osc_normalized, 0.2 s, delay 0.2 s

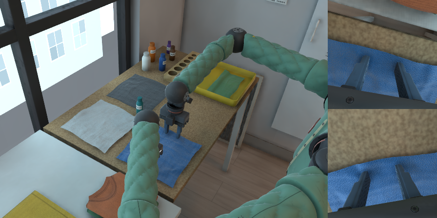R 639 96 801, 0 -1 -100, -100 -3 0, 44. L 631 306 801, -1 0 -100, 100 3 -1, 44. Base. Camera 226 940 1661, 38 -69 -62, -85 -52 6

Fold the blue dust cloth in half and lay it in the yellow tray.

[0.000, -0.003, 0.000, 0.000, 0.000, 0.000, 0.19, -0.003, -0.007, 0.001, 0.000, 0.000, 0.000, 0.20, 0.000, 0.000, 0.000]
